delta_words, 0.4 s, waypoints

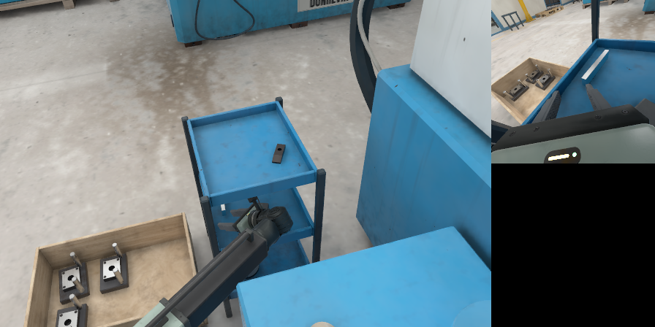R -148 1104 938, -68 54 50, 60 0 80, 59. Camera 1516, -5 67 74, 100 8 0

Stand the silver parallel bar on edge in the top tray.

R left 14 up 32 away 46 tipaway 6 cw 11 tipleft 6 close 11
